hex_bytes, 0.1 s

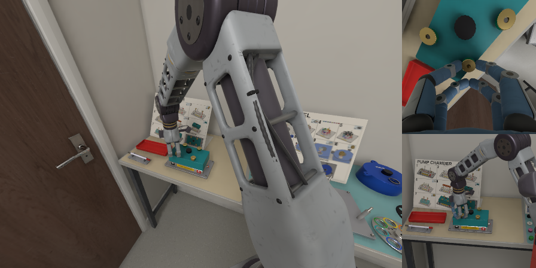R -132 439 509, 0 100 1, 29 1 -96, 20, tips 19 -18 146, 18 18 146, -18 6 143, -18 -6 143. Base. Head -18 33. Camera 541, 0 54 84, 100 0 0

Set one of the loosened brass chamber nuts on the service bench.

7FF7FF7F0800800800F6D7FE7F180280080D80680080D807800800800800800800800800
